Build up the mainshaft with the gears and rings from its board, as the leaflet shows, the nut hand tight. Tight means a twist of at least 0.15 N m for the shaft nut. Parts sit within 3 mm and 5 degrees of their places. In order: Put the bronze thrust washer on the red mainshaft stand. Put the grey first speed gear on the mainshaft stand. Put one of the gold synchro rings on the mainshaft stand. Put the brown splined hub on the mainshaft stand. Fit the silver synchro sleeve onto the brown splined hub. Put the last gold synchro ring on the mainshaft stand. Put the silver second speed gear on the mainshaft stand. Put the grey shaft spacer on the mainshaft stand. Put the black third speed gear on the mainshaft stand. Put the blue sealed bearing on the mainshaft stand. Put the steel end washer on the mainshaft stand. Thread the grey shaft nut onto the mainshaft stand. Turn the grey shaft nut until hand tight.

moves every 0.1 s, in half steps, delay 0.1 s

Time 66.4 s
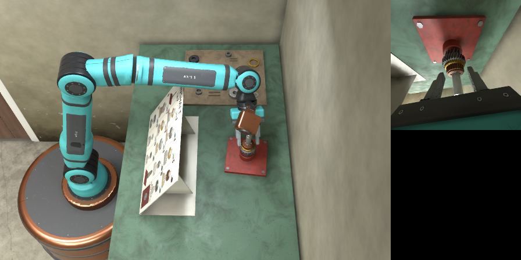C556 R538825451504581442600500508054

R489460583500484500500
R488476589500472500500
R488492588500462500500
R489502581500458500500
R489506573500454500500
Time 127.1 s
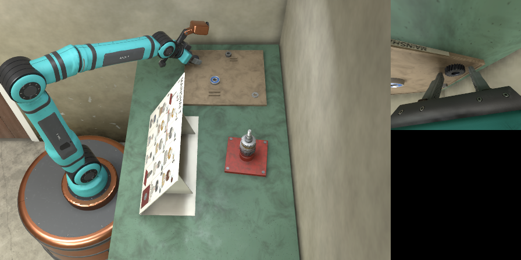C556 R491846575552575540440500580060

R498496499500500500460
R498496499500500500460
R498498499500500500460
R499498498500500500490
R499496498500500500490
R499496498500500500490
R498488499
R498478499
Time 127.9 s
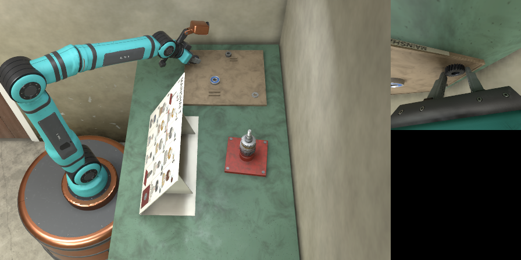C556 R491845574552576539440500580045

R496466499
R497458497
R497458497
R499464498
R498474499
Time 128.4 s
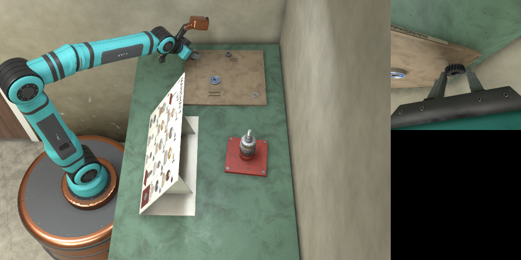C556 R491839574552576539440500580045

hold
hold
hold
R504488489
R512478474501504498500
R525460451501510498500
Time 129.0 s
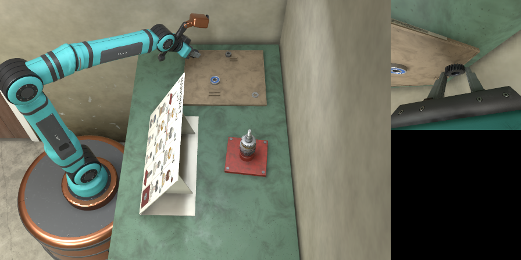C556 R491836574552576539440500580045

R537444432500516500500
R547428414500522500500
R551422404500528500500
R556418396498532498500
R556418392498536498500
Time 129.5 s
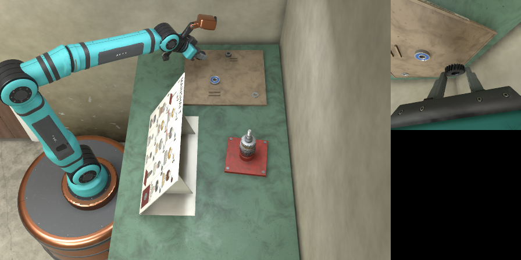C556 R500825560556575533450499587045

R556420390498538500500
R556422388498540500500
R556424385498542500500
R555426384498544498500
R552428382500544498500
